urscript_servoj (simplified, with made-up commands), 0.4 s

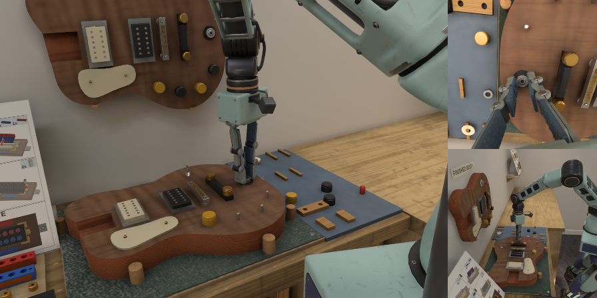R joints -59 48 -56 103 48 56 123, 499 155 80, 1 0 -100, -63 77 0, 19. Torso joints 392. Base. Camera -209 281 412, 93 -11 -36, -13 -99 -5
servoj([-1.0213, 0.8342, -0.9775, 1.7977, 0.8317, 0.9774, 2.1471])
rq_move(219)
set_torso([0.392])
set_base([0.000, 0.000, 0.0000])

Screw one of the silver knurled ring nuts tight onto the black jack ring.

servoj([-1.0204, 0.8331, -0.9756, 1.7977, 0.8298, 0.9762, 2.1402])
rq_move(191)
